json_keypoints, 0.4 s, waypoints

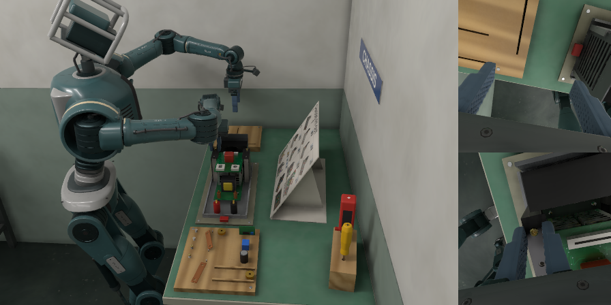R 414 124 122, 5 16 -99, 97 -23 1, 18. L 524 298 215, 0 0 -100, -24 -97 0, 84. Base. Camera 308 -1383 995, 9 85 -51, 99 -13 -4
{"right": {"points": [408.4, 104.4, 239.8, 395.2, 128.2, 121.4, 432.5, 119.5, 121.7]}, "left": {"points": [523.5, 298.0, 334.8, 511.3, 247.1, 214.9, 536.3, 348.4, 214.7]}, "base": [0.0, 0.0, 0.000]}

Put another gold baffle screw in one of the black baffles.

{"right": {"points": [396.8, 67.4, 263.6, 383.9, 90.6, 145.0, 421.2, 81.9, 145.4]}, "left": {"points": [523.6, 297.4, 335.1, 511.2, 246.9, 215.0, 536.1, 348.2, 215.1]}, "base": [0.4, 0.2, 0.000]}
